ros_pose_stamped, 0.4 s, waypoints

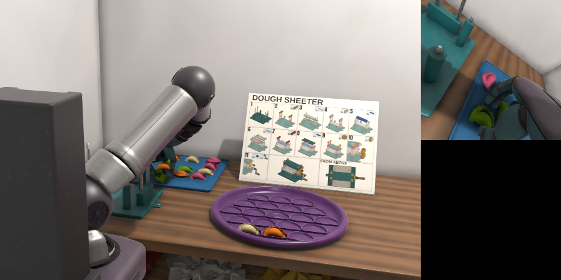R 619 23 31, 0 1 -100, 11 99 0, 40, tips 15 19 124, 23 74 125, 6 74 125, -10 40 66, -21 39 59. Base. Camera -701 -413 547, 94 20 -28, 22 -98 3
pose: {position: {x: 0.6186, y: 0.0234, z: 0.0310}, orientation: {x: -0.056, y: -0.998, z: -0.002, w: 0.002}}
gripper: {position: 0.0397}
thumb: {thumb_x: 0.0146, thumb_y: 0.0194, thumb_z: 0.1239}
index: {index_x: 0.0234, index_y: 0.0740, index_z: 0.1249}
middle: {middle_x: 0.0061, middle_y: 0.0741, middle_z: 0.1250}
ring: {ring_x: -0.0095, ring_y: 0.0399, ring_z: 0.0656}
little: {little_x: -0.0210, little_y: 0.0391, little_z: 0.0595}
base: {forward: 0.0000, left: 0.0000, turn_left: 0.000}

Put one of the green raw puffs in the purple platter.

pose: {position: {x: 0.6183, y: 0.0234, z: 0.0215}, orientation: {x: -0.055, y: -0.998, z: -0.003, w: 0.001}}
gripper: {position: 0.0399}
thumb: {thumb_x: 0.0147, thumb_y: 0.0192, thumb_z: 0.1239}
index: {index_x: 0.0234, index_y: 0.0734, index_z: 0.1249}
middle: {middle_x: 0.0060, middle_y: 0.0742, middle_z: 0.1250}
ring: {ring_x: -0.0096, ring_y: 0.0403, ring_z: 0.0655}
little: {little_x: -0.0208, little_y: 0.0391, little_z: 0.0594}
base: {forward: -0.0001, left: -0.0002, turn_left: 0.000}
